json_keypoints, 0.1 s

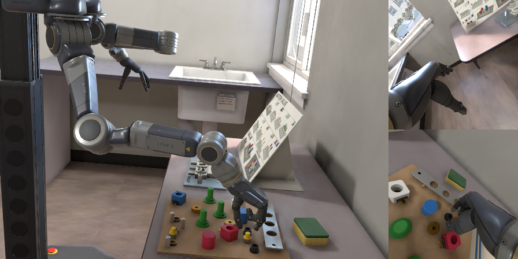R 582 -477 36, 0 0 -100, 99 -14 0, 15, tips 15 25 124, 15 68 126, 6 43 74, -10 40 66, -21 39 60. L 245 438 205, 0 0 -100, -100 0 0, 96, tips 15 12 123, 21 -106 124, 4 -106 125, -13 -107 122, -28 -104 102. Base. Camera 305 -1387 556, 12 95 -28, 99 -10 8
{"right": {"points": [582.3, -476.9, 156.3, 564.5, -475.0, 36.3, 599.5, -479.8, 36.2], "thumb": [15.0, 25.5, 124.5], "index": [15.4, 68.3, 125.8], "middle": [6.2, 43.3, 74.2], "ring": [-9.7, 40.3, 66.1], "little": [-21.0, 38.9, 59.6]}, "left": {"points": [244.9, 437.5, 325.1, 186.7, 437.6, 205.2, 302.7, 437.7, 205.0], "thumb": [15.1, 12.0, 123.1], "index": [21.1, -105.7, 124.2], "middle": [4.0, -106.2, 125.3], "ring": [-12.5, -106.9, 121.5], "little": [-28.1, -104.4, 102.2]}, "base": [0.0, 0.0, 0.000]}

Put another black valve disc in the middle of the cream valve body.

{"right": {"points": [582.5, -476.6, 151.4, 564.7, -474.7, 31.4, 599.9, -479.6, 31.4], "thumb": [15.1, 25.3, 124.5], "index": [15.3, 68.1, 125.8], "middle": [6.6, 43.4, 74.4], "ring": [-9.8, 40.5, 65.6], "little": [-20.8, 38.8, 59.5]}, "left": {"points": [245.0, 437.4, 325.1, 186.7, 437.5, 205.3, 302.7, 437.5, 205.0]}}
